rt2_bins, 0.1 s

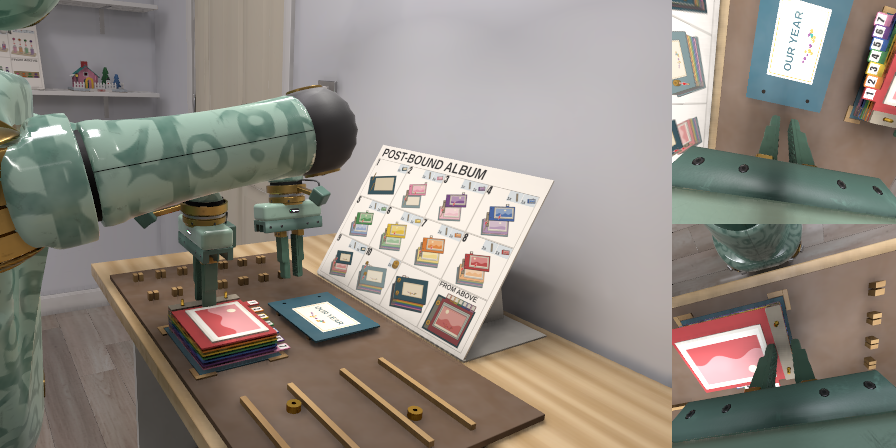R 397 56 60, 1 1 -100, -1 100 1, 21. L 568 93 65, 1 -18 -98, -100 0 -1, 13. Camera 111 -741 401, 53 81 -25, 84 -54 5

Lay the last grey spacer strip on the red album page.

0 130 126 136 130 128 123 181 128 128 128 128 128 128 224
